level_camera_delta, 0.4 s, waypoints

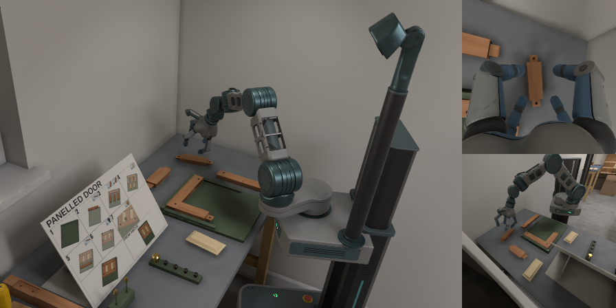R -65 935 1652, -36 87 34, 79 10 60, 78, tips 0 -48 157, 48 0 157, 0 48 157, -49 0 157. Base. Camera 1850, 5 51 86, 100 -10 0

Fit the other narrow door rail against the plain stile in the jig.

R482568517463501460501t500500500i500500500m500500500r500500500 B500500500
